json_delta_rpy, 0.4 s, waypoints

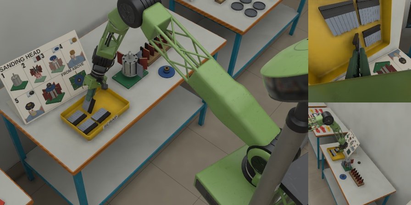R 883 303 51, -13 48 -87, -23 84 50, 5. Base. Camera -320 775 1506, 53 -38 -76, -56 -83 3

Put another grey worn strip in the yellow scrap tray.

{"arm": {"grip": 0.18}, "base": {"forward": 0.1, "left": -0.2, "turn_left": 0.0}}
